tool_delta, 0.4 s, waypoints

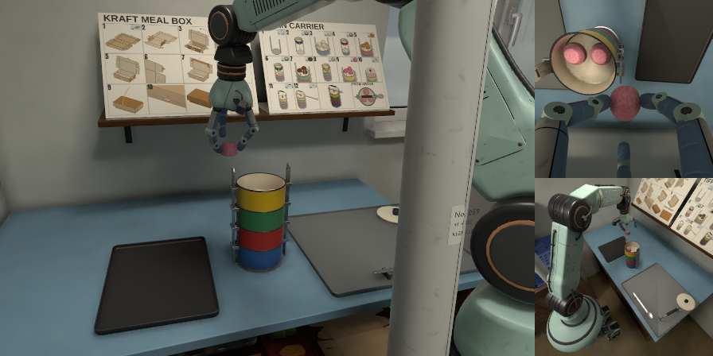R -80 235 805, -5 99 13, -98 -7 18, 64, tips 0 -26 146, 24 16 147, -56 32 146. Base. Camera 545, 1 37 93, 100 -3 0

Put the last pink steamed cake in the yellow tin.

R449446501502501502485t500503499i497496499m500500500
